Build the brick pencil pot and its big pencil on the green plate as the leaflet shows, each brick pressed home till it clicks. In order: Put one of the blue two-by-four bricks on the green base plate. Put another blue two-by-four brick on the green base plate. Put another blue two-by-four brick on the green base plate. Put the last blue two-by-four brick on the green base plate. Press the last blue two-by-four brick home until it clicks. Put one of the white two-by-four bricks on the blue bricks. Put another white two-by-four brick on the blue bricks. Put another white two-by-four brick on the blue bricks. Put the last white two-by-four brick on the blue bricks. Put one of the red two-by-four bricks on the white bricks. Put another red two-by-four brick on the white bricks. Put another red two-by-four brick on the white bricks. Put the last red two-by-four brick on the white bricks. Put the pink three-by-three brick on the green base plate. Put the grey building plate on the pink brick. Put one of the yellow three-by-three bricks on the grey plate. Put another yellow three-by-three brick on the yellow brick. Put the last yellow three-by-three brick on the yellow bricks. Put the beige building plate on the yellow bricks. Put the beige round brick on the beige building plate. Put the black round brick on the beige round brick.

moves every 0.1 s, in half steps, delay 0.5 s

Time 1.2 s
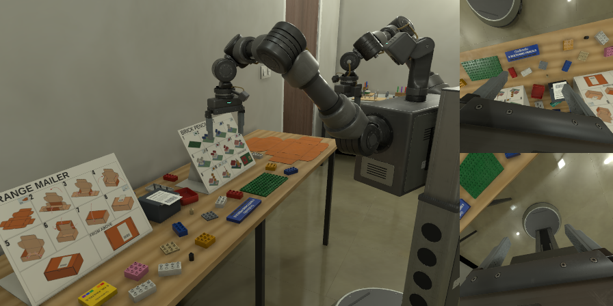C519 R615579588500600500584500555110e671500620 L495579530500600500416500445110e534507479

hold
B501500498
B503500491
B505500482
B508500472
L501500504 B511500464
R501500502 L501500504 B514499456
R501500502 L501500504 B516499449
B518499443
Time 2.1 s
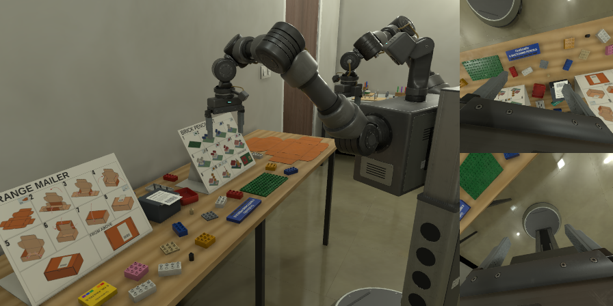C519 R617579590500600500585500552110e673500621 L495579536500600500415500448110e532507483

B520499437
L501498502 B521499431
B523498425
R504500501 B524498422
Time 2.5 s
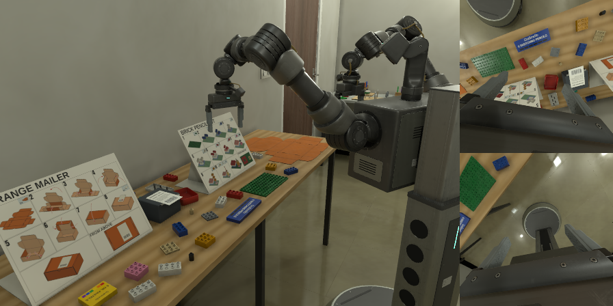C519 R622579600500600500591500541110e683500623 L495579561500600500409500458110e525507505

L503500503 B525498421
B525498420
B526498418
B526498418
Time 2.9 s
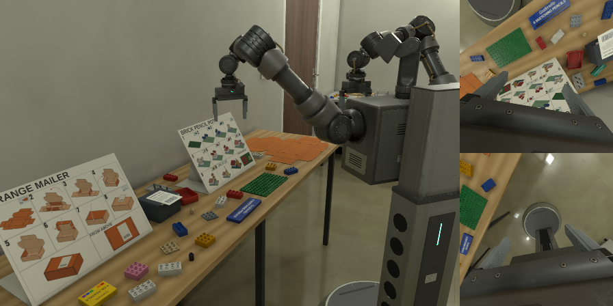C519 R635579614500600500598500522110e699500624 L502579602500600500402500478110e520507542

L502498500 B525498420
B524498421
B523498425
B522498429
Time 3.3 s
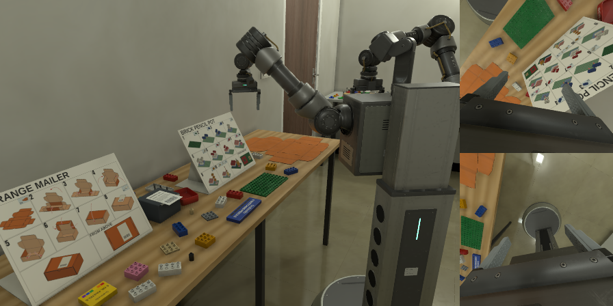C519 R656579628500600500600500495110e718500622 L525579653500600500400500505110e524507585

R500500500 B521498435
B519498440
B517499447
B514499454
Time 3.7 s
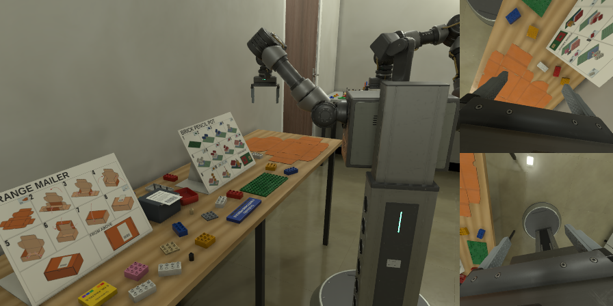C519 R674579635500600500597500474110e735500615 L551579687500600500403500526110e538507625

L497498495 B512499462
B509499469
L497500497 B507499478
B504499487
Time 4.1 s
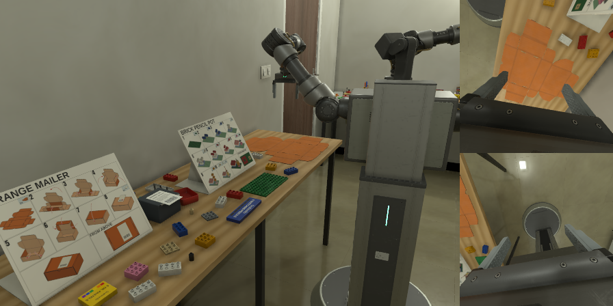C519 R690579639500600500590500457110e747500607 L579579712500600500410500543110e555507653

R496500499 L496500499 B500499495
B495499498
B488499496
B481499493
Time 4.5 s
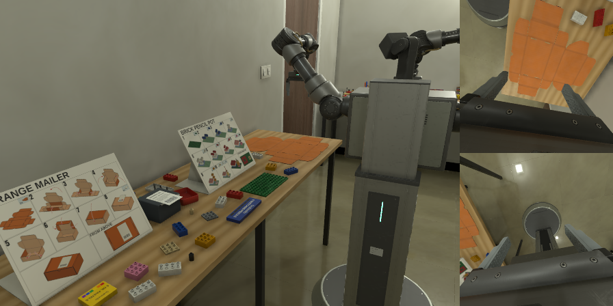C519 R699579639500600500586500448110e752500602 L595579722500600500414500552110e566507666

B474500489
B467500485
B460500484
B454500484
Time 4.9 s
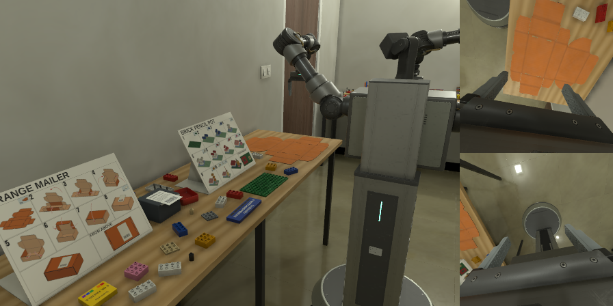C519 R698579637500600500585500448110e751500600 L595579721500600500415500552110e565507664

B449501482
R499498498 B444501480
B439502480
B435502479
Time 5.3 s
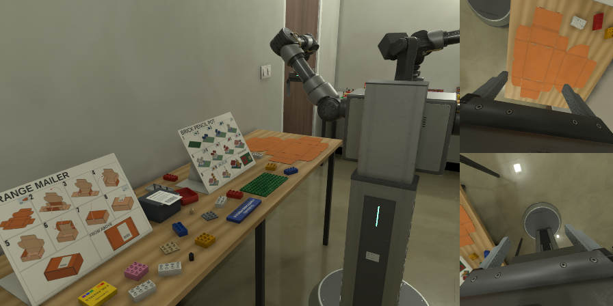C519 R692579622500600500584500446110e745500586 L590579709500600500416500554110e560507655

B433502480
B430502481
L500500500 B429502481
B427502481
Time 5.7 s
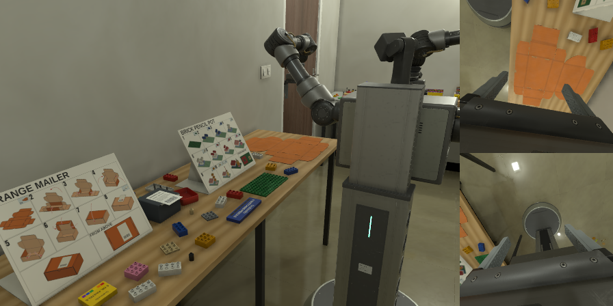C519 R681579599500600500581500441110e732500562 L584579691500600500419500559110e551507639

B427502482
L499500498 B427502482
L498500500 B429502483
B432502484
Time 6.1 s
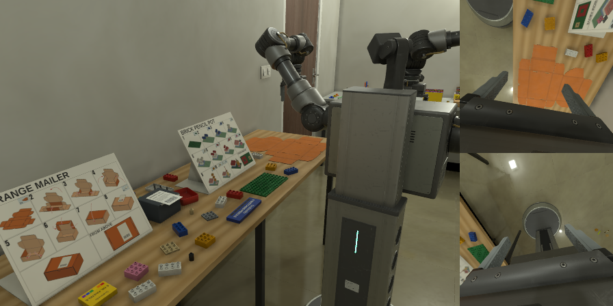C519 R668579576500600500578500437110e716500532 L576579672500600500422500562110e539507620

B436502485
B439502486
B443501488
B448501490
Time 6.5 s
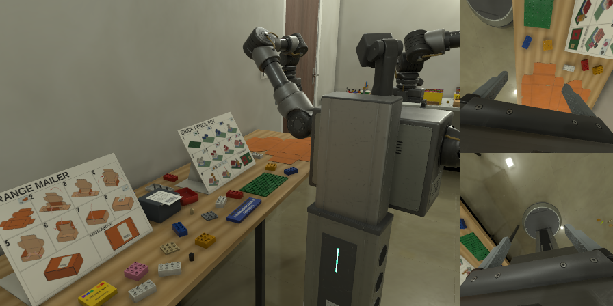C519 R649579545500600500574500433110e696500503 L563579647500600500426500567110e525507600

B453501490
B459501490
B465501492
L502500500 B472501494
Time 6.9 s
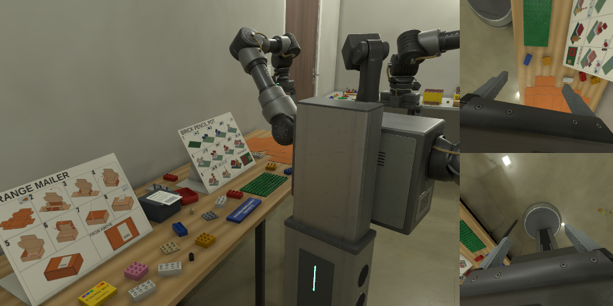C519 R634579524500600500571500429110e679500479 L552579630500600500429500571110e512507584

B479501496
B487501498
B494501500
B499501504
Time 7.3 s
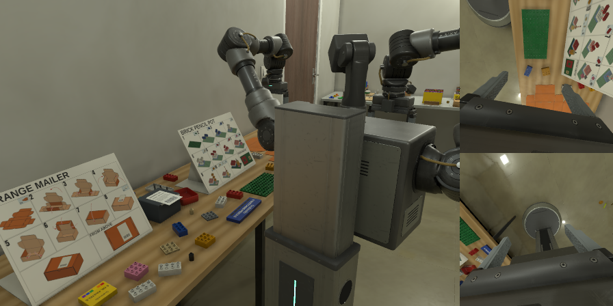C519 R624579512500600500569500427110e666500463 L546579620500600500431500573110e503507574

B500501512
B500501524
R496498499 L496500499 B500501536
L494500499 B500501547
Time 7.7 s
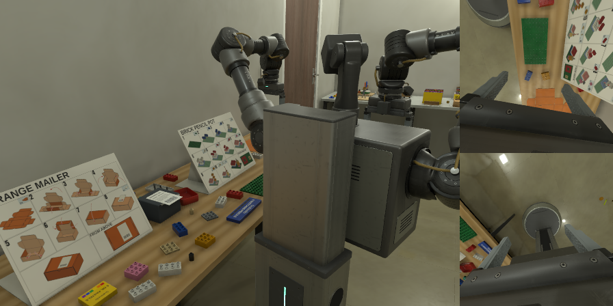C519 R620579507500600500568500427110e661500458 L542579615500600500432500573110e499507570

L496500501 B500501556
L498500500 B500501564
R500500500 B500501570
R498500500 B500501574
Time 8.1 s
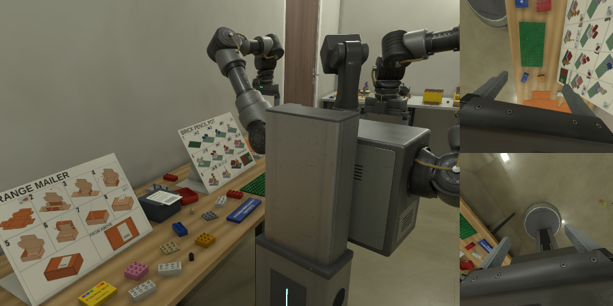C519 R615579512500600500574500433110e661500465 L528579613500600500426500567110e491507565

L499498498 B500501578
B499501578
B499501577
B499501575
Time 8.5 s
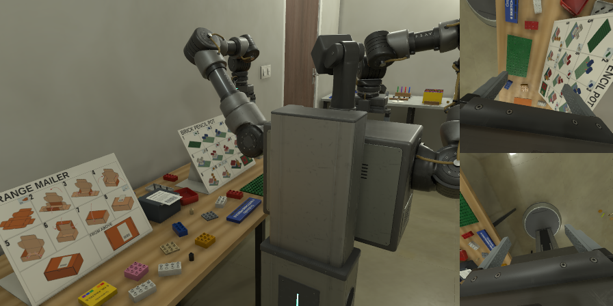C519 R602579522500600500586500449110e657500483 L497579604500600500414500551110e471507550

B499501570
L500500500 B499501564
B499501555
L502500500 B499501546
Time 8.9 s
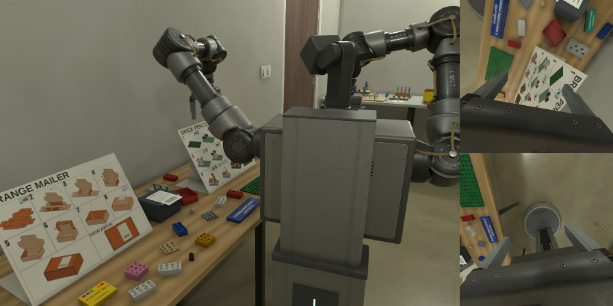C519 R587579528500600500595500468110e647500504 L467579587500600500405500532110e451507525

L504498501 B500501536
B500501526
L503500503 B499501513
R504500501 L503500505
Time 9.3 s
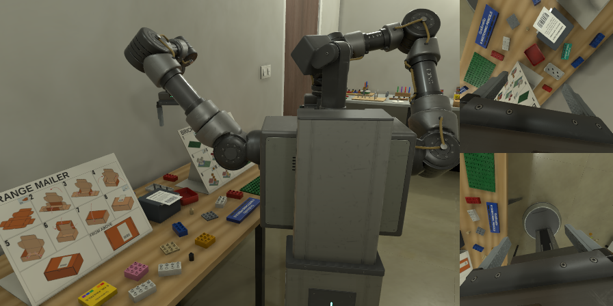C519 R570579531500600500599500488110e635500519 L441579563500600500401500512110e439507502

hold
L502498500
hold
hold
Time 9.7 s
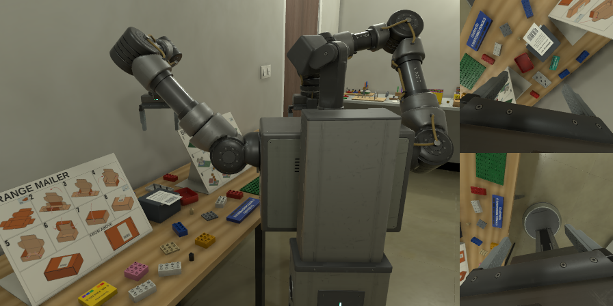C519 R565579532500600500600500495110e630500525 L434579556500600500400500505110e436507492

B500500500
R500494500e500494500 L500492500e500494500
R502482500e500482500 L502482500e500482500
R500468500e500468500 L502468500e500468500
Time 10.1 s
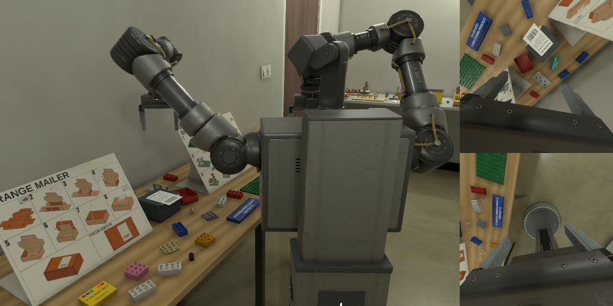C519 R566579532500600500600500495110e630500525 L435579556500600500400500505110e436507492

R500456498e500458498 L500456498e502458500
R500446498e501452494 L500446498e506452500
R500446500e501452494 L500446500e506450500
R502452500e500454498 L500452500e502454500
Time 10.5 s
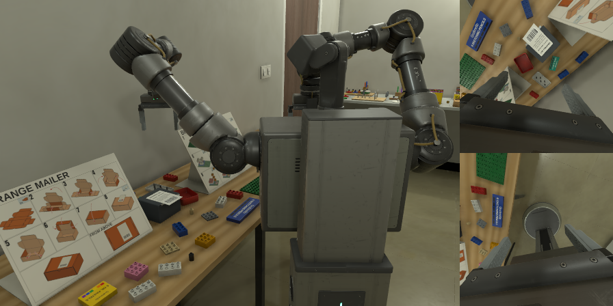C519 R566577532500600500600500495110e630498524 L435577556500600500400500505110e436505492

R502456500e500456500 L500456500e500456500
R500456500e500456500 L500456500e500456500
R500456500e500456500 L500456500e500456500
R500456498e500456500 L500456500e500456500
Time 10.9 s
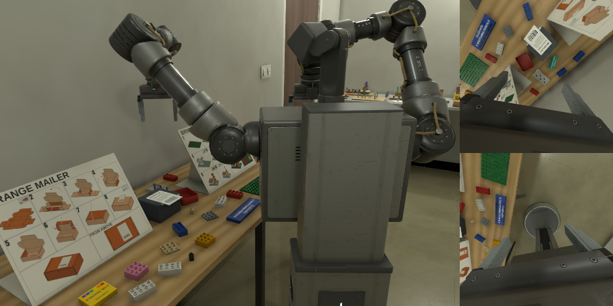C519 R566566532500600500600500495110e630489524 L435566556500600500400500505110e437496492

R500460498e500458502 L500458500e498458500
R500458500e500456500 L500456500e498458500
R500458500e500456502 L500458500e498458500
R500454500e500456500 L500456500e500456500
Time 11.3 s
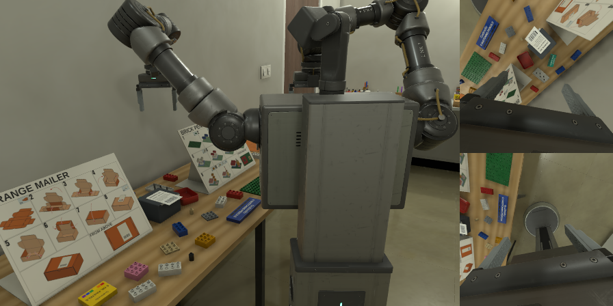C519 R566557532500600500600500495110e630480523 L435557556500600500400500505110e437487492

R500458500e500458502 L500458498e500456500
R500456500e500456500 L502456499e500456500
R502462500e499458504 L502462500e496460499
R502472500e500464508 L500472500e492466500
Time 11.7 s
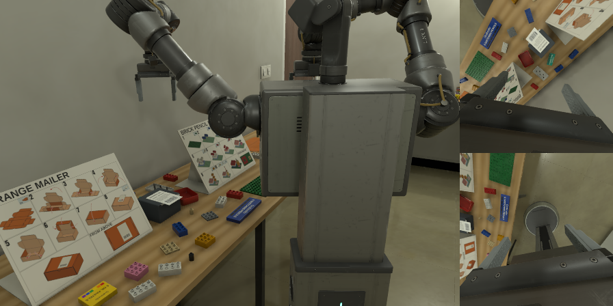C519 R566548532500600500600500495110e630471524 L435548556500600500400500505110e437478492

R500486500 L500486500
hold
hold
hold
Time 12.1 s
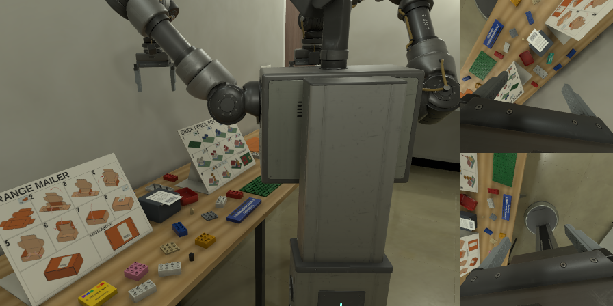C519 R566540532500600500600500495110e630462524 L435540556500600500400500505110e437469492

hold
L487508484504494499462e485506476
L472522470508488500500e465522450
L456542452512480501500e443544430
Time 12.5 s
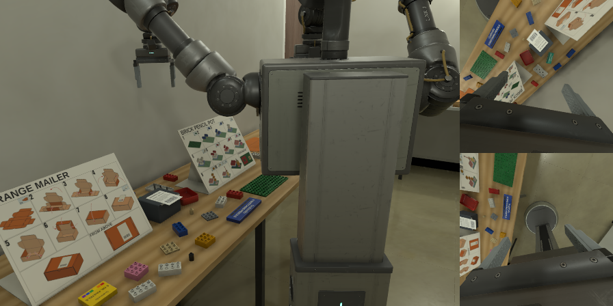C519 R566539532500600500600500495110e630460525 L435540556500600500400500505110e436467492

L444558443512476501500
L439570441512474501500
L436574445510474501500
L434578450510472502500
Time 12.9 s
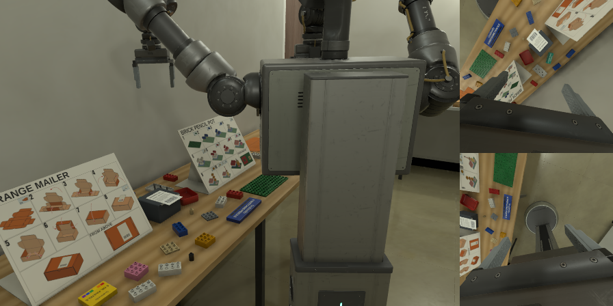C519 R566539532500600500600500495110e630460525 L432542552500600504400500500099e433469488

L432580458509472504500
L430582468505472503500
L425584477501472502500
L422586489500470502500
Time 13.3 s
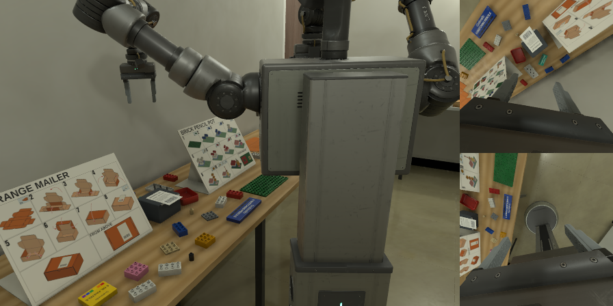C519 R565539532500600500600500495110e630460525 L419556541498599512402501481072e419484473

L421584501500472502500
L421584511500472500500
L420582521500472500500
L421582527500470502500
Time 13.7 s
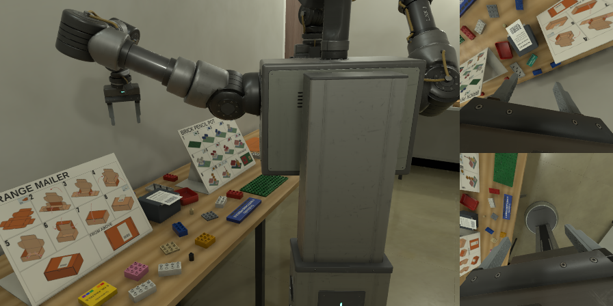C519 R566539532500600500600500495110e630460525 L406571535495599515406501465072e412499464

L421580534500470502500
L422578540501472502500
L426580541501472502500
L445592529500470502500
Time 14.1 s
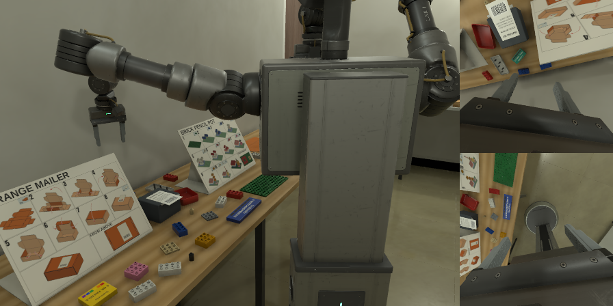C519 R566539532500600500600500495110e630460525 L389591538492599513416501445072e408509469

L467604514500470502500
L484608506500472502500
L492610500500472502500
L497608497500472502500
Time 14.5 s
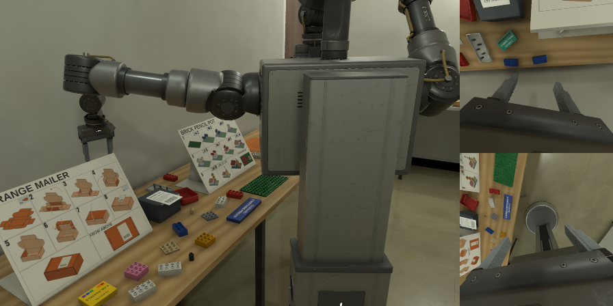C519 R566539532500600500600500495110e630460525 L374607546490599512429501430072e405526481

L499602498501474502500
L498580500501480502500
L499558498500486500500
L498530500500492500500
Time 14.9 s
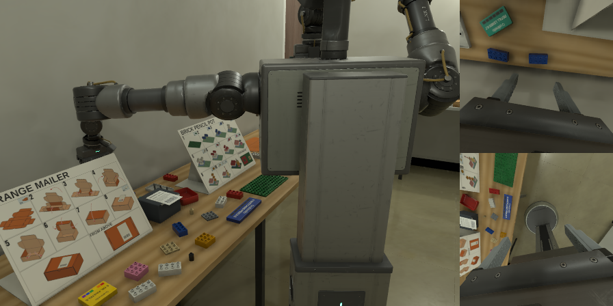C519 R566539532500600500600500495110e630460525 L372627547488599509442500419072e406544488

hold
hold
hold
hold
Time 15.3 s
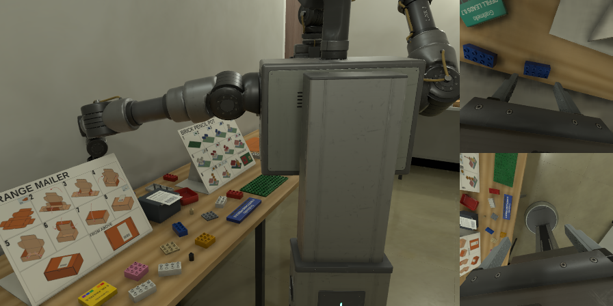C519 R565539532500600500600500495110e630460525 L371644547486599507454500411072e408555491

L500520500
L500538502500498500500
L501548502
L500540502
L500526500
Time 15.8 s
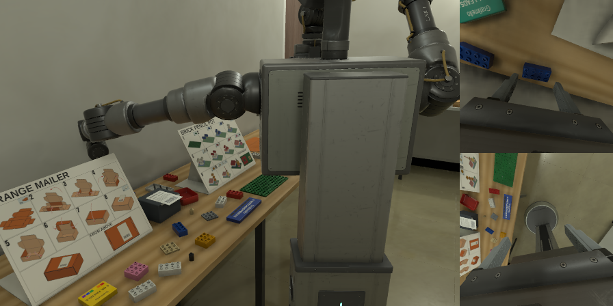C519 R566539532500600500600500495110e630460525 L371646547486599507456500410072e408556492

hold
hold
hold
hold
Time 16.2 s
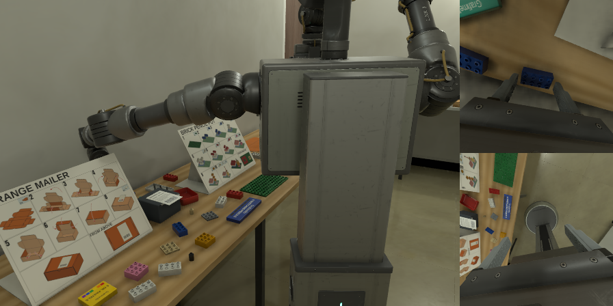C519 R566539532500600500600500495110e630460525 L371654547486599507456500410072e410562494

L500498500500500500460
L500498500500500500460
L500500500500500500460
L500500500500500500490
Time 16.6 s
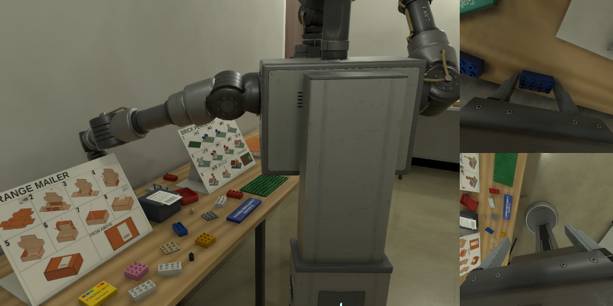C519 R566539532500600500600500495110e630460525 L371655547486599507456500410072e411563495

L500486500500500500490
L500464500500500500490
L508444502500508500500
L522436503500520500500
L539438510500532500500
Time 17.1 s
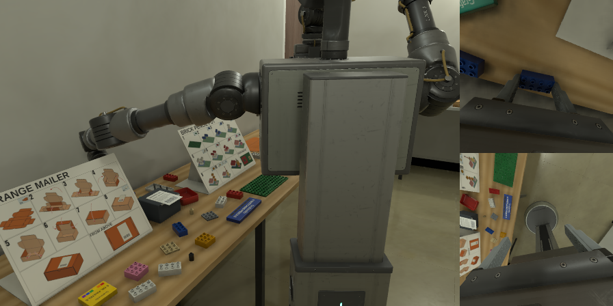C519 R566539532500600500600500495110e630460525 L371655547486599507456500410062e411563495

L556448514500538500500
L568460517500540500500
L572468518500540498500
L574472519500540498500
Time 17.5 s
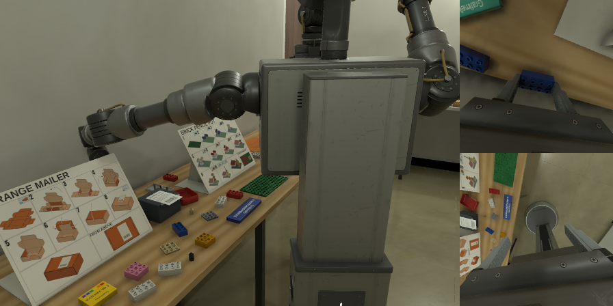C519 R566539532500600500600500495110e630460525 L372647547486599507453500412062e408556491

L576474519500540498500
L578478520500540500500
L578480520500540500500
L578482520500540500500
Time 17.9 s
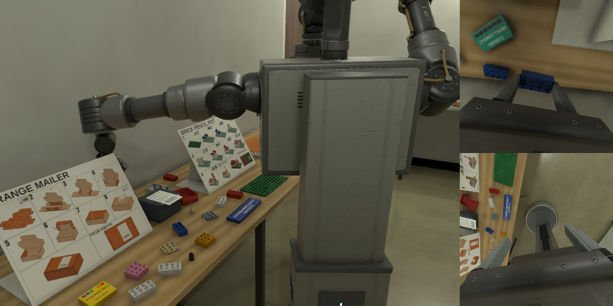C519 R566539532500600500600500495110e630460525 L383637550487599511432499427062e406547487

L578484520500540500500
L578486520499540498500
L578488518499540498500
L580488518500540500500e507518522
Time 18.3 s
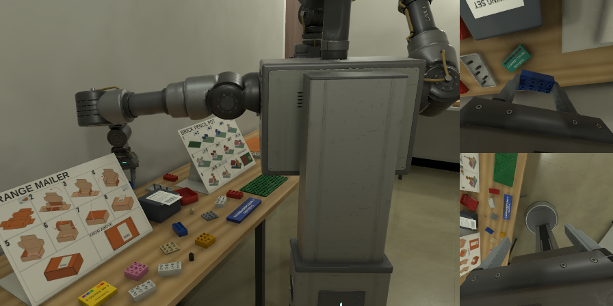C519 R566539532500600500600500495110e630460525 L401632554492599514412500452062e406545487

L578488518500540500500e507510529
L580488520500540500500e510512535
L580490520500540500500e511512538
L580492520500540500500e513512540
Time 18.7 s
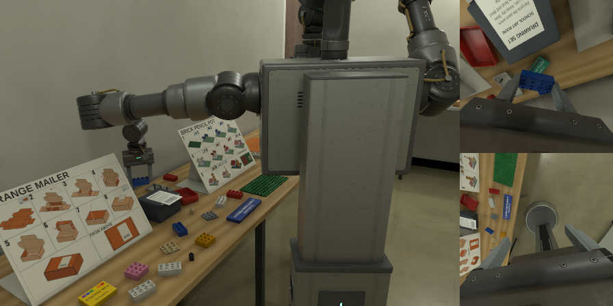C519 R566539532500600500600500495110e630460525 L414629558496599516403500475062e407549490

L578492518498538500500e513506545
L580494518499540498500e517510548
L580492518500540500500e518506550
L578494518500540500500e522504553
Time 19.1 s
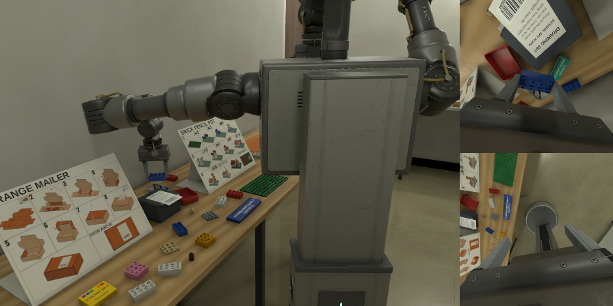C519 R566539532500600500600500495110e630460525 L430627562500599516400500503062e409552497

L578494518500540500500e523500555
L564496514500532498500e520498544
L533498506
hold
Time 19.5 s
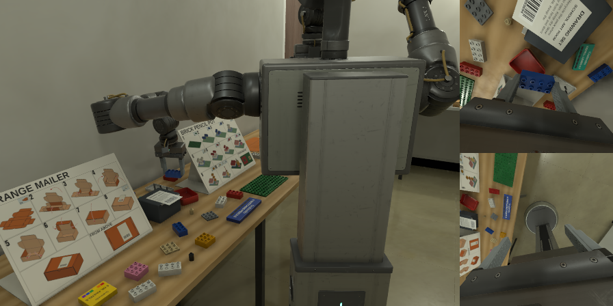C519 R566539532500600500600500495110e630460525 L446626565505599515405500531062e412553506

L499500498500500500500
hold
L506500501500502500500
L533498508500516500500e514500526
